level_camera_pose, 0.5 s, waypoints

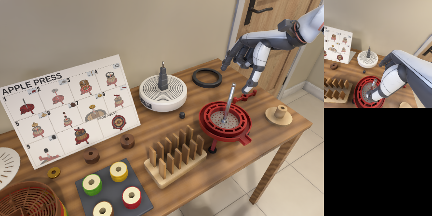R 240 432 602, -34 93 -12, -35 0 94, 73, tips 25 5 178, 20 136 179, 9 62 105, -14 57 94, -30 56 85. Base. Camera 711, 0 69 72, 100 0 0
R560608400466593488465500594073t500500500i500500500m500500500r500500500l500500500 B500500500

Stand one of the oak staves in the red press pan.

R560608400466593488466500594094t497483499i501506499
